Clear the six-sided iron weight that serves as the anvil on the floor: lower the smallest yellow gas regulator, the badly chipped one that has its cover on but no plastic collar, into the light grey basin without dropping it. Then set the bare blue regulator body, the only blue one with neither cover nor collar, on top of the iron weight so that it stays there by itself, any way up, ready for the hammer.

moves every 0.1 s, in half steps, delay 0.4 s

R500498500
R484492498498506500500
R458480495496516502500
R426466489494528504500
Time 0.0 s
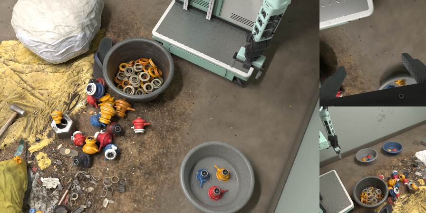C565 R607847451500600500587500452110e602703460

R404454485494536504500
R384448484492544504500
R380446484492546504500
R378444484492546504500
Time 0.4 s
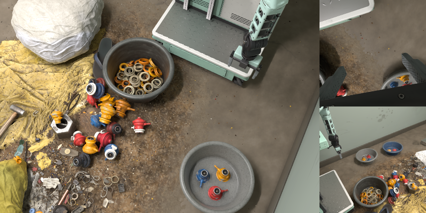C565 R602844450499600498584500445110e600701459

R378444484490546504500
R376442484490546506500
R376442484492546506500
R376444482492546504500
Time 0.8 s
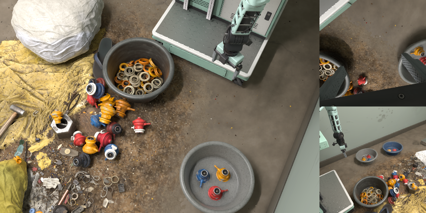C565 R578833447495600494563498422110e584691453

R376444484490546504500
R376442484488546504500
R378442484486546502500
R378444482486546500500
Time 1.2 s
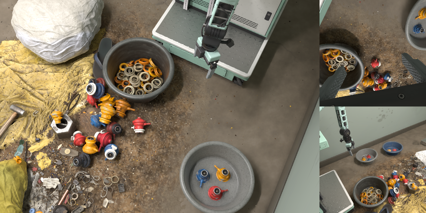C565 R549820443489599489530493405110e559677450

R378442482484546500500
R378442482484546500500
R378442484484544500500
R376442484484544500500
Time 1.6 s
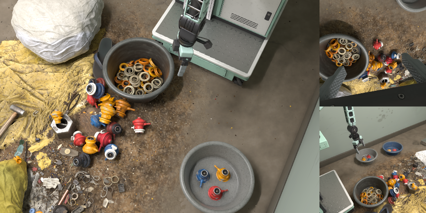C565 R523809439483597485497484401110e539666454

R374442484484546500500
R378442484484544500500
R376440482484544500500
R376440482482544498500
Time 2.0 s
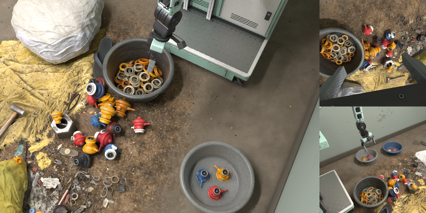C565 R498797435478595480466474410110e522658463

R380442482480544496500
R378442484478542496500
R378442484478542496500
R376440484478542496500
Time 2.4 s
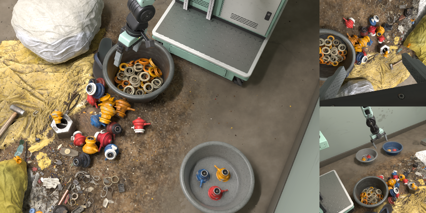C565 R475787432472594478442466426110e516654469

R380440482478540494500
R380440484476540494500e468514510
R378442484476542496500e468522504
R384444484478540496500e474530496
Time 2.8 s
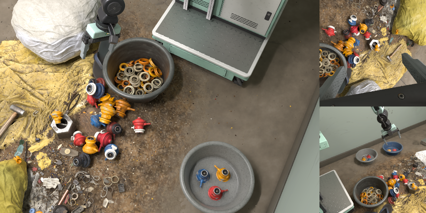C565 R446773427467591473420458457110e507652475

R390446486480538496500e476536490
R408452489484532496500
R430462491486524498500
R458476493490514500500
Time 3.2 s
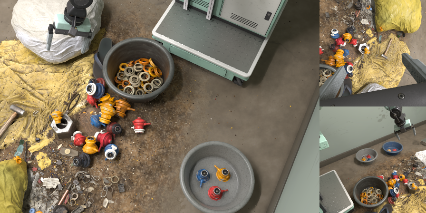C565 R424763424463588469411457486110e502655475

R482490498
R496496500500502502500
hold
hold
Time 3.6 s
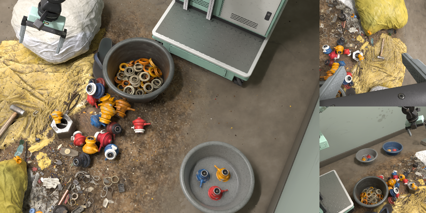C565 R405754421459585467409460510110e497663474

hold
hold
R504496500
R504494502
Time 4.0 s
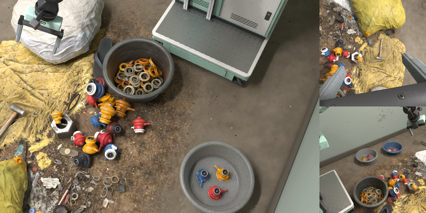C565 R404754421458585468409459511110e497664473

hold
hold
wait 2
R502500500
R502508500e498512502
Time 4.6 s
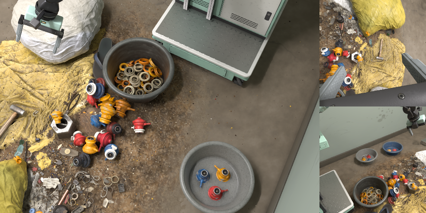C565 R405754421458585468409459511110e497663473

R502516500e498520502
R500522502e500526500
R500524500e500530500
R502534500e500538500
R502540502e500544500
R502544502e500546500
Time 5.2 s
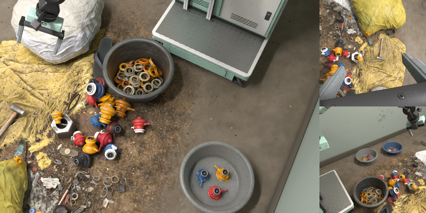C565 R405757421458585468409459511110e497667474

R502550500e498550498
R502550500e496550498
R502548502e498548500
R500546502e498548500
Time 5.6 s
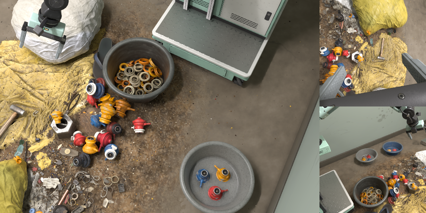C565 R405765421458585468409459511110e497675474

R502542500e500546500
R502540500e500546500
R502544500e500548500
R502546500e500548500
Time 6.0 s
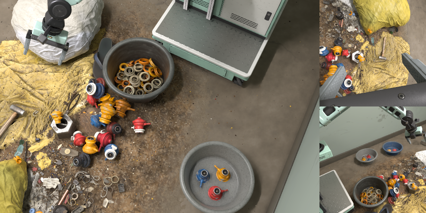C565 R405776422458585468409459511110e496685473

R502544500e500548500
R502544502e500548500
R500546502e500548500
R500542500e500546500
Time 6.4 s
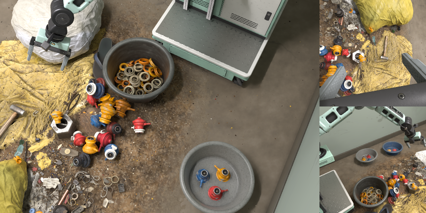C565 R405785421458585468409459511110e496695473

R500540500e500546500
R502542500e500546500
R502540500e500544500
R502544502e500546500
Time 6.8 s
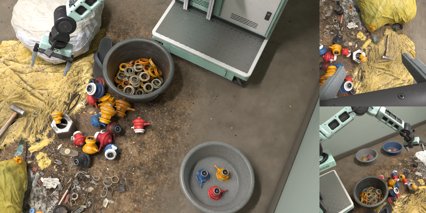C565 R405795421458585468409459511110e496705473

R502546502e500548500
R502544500e500548498
R500538500e500544500
R500540500e500544500
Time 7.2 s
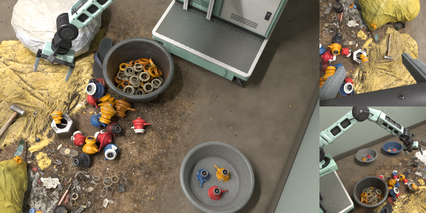C565 R405804421458585468409459511110e496714474

R500542502e500546500
R502546500e500548500
R502544500e500548500
R502546500e500548500
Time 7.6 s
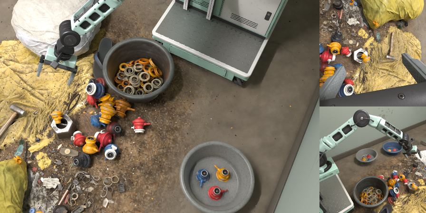C565 R405814421458585468409459511110e496724473

R500542500e500546500
R500542500e500546500
R500542502e500546500
R502542502e500546500
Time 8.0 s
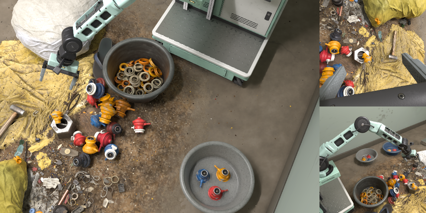C565 R405824421458585468409459511110e497733473

R502544500e500546500
R502544500e500546500
R500542500e500546500
R500540500e500546500
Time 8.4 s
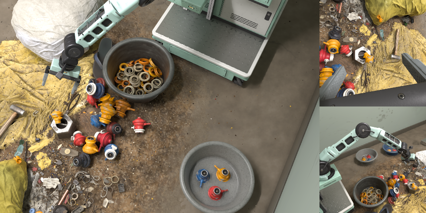C565 R405833422458585468409459511110e497743474

R500542500e500546500
R502540500e500544500
R500534500e502542500
R500528500e504536500
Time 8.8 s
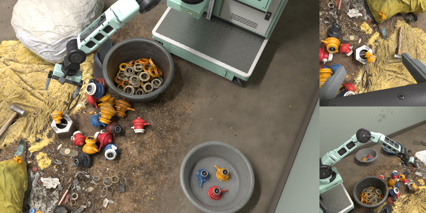C565 R405843421458585468409459511110e496752474

R500520500e502528500
R502512500e500518500
R502506502e500508500
Re498502500
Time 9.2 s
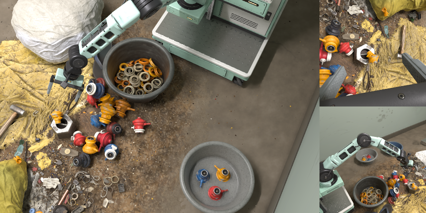C565 R405851421458585468409459511110e497761473

R500500500
hold
hold
hold
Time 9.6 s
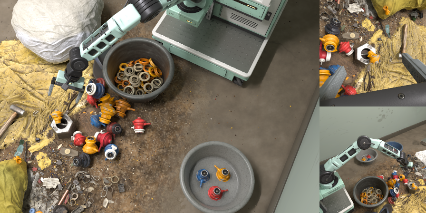C565 R405854421458585468409459511110e497763474

R500502500
R500514500e500518500
R500532502e500536500
R502546502e500548500
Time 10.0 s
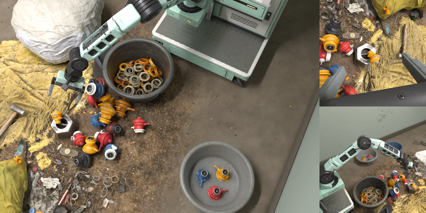C565 R405854421458585468409459511110e497763474

R502548500e498550498
R500550500e498550498
R500544500e498546500
R500528500e502536502
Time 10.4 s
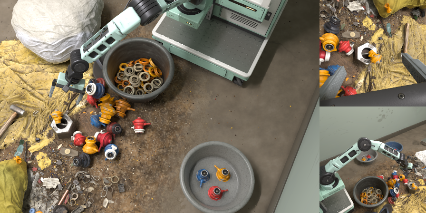C565 R405860422458585468409459511110e497769474

Re502518500
hold
hold
hold
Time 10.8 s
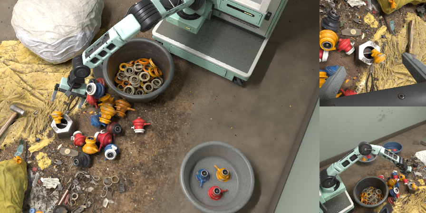C565 R405870421458585468409459511110e497779474

hold
R486522508504490500461
R470548514508478502500
R458566521512470502500
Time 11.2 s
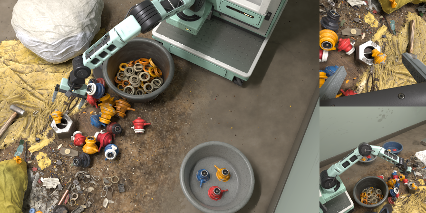C565 R405870421458585468409459511110e497779473

R456568519514466504500
R454572521514466504500
R456572521512466504500
R460562519510470502500
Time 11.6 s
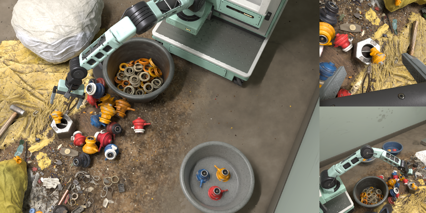C565 R400878424461586467409458497102e489786476

R468550516508474502500
R482528506504484502500
hold
hold
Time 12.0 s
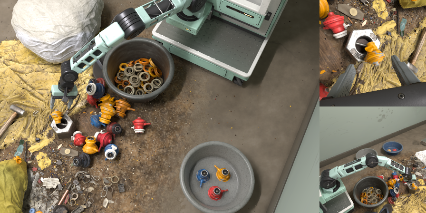C565 R390893428468589467414458471071e478802481

hold
hold
hold
hold
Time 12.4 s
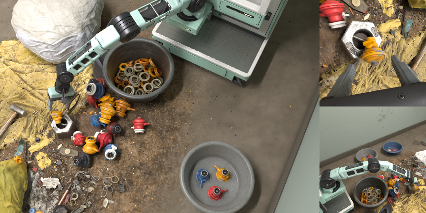C565 R388897429469589467416458465071e475807482

hold
R494514492
R488530486
R486538486
R488530488
R488528488
R490528488
R494518492
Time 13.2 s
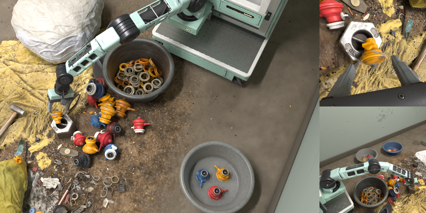C565 R387901427469589467416458465071e473816482

R498504498
hold
R500496500500500500460
R500496500500500500460
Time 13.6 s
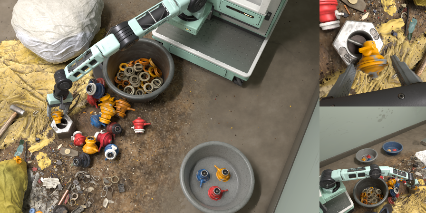C565 R384907425469589467416458465071e472825483

R500498500500500500460
R500498500500500500460
R500498500500500500490
R500498500500500500490
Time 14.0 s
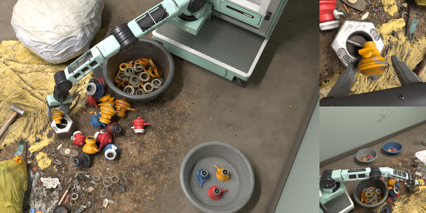C565 R384908424469589467416458465071e472827484

R500498500500500500490
hold
hold
hold
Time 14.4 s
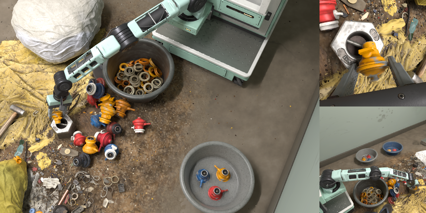C565 R384908424470589467416458465059e472828484

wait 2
R504468504
R510436506
R520406494498500500500
R536404481498498498500
R555412455494494494500
